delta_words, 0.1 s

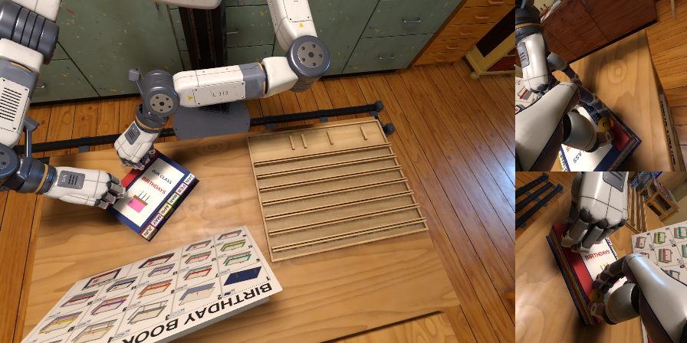R -323 589 186, 0 100 0, 100 0 6, 19, tips 15 29 125, 24 63 127, 6 62 126, -10 41 66, -21 39 59. L -260 589 286, 0 100 0, 80 0 60, 19, tips 15 -28 126, 24 -62 127, 7 -62 127, -10 -40 66, -21 -39 60. Base. Camera 656, 7 92 40, 100 -8 0

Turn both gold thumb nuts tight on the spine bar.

R right 0 close 15t501511496i498493497m500496497r500500500l500500499 L right 0 cw 1 close 15t502482493i498505497m499504496r500500498l500500498
